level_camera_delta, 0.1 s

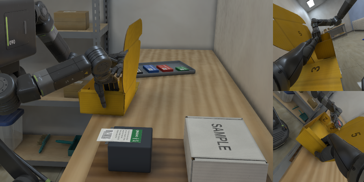R -115 436 1154, 10 99 5, 1 -5 100, 6, tips 15 36 123, 21 59 125, 4 57 124, -12 55 121, -27 55 109. L -100 460 1422, -24 76 -60, -10 59 80, 30, tips 56 -104 74, 27 -144 97, 4 -153 102, -18 -145 97, -40 -125 82. Base. Camera 1302, 0 32 95, 100 -1 0

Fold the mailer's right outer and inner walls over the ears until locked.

R500500500500500500494t495509497i500493498m500495498r500498499l500501500 L492504495501500503499t499500500i500500500m500500500l499503504 B500500500
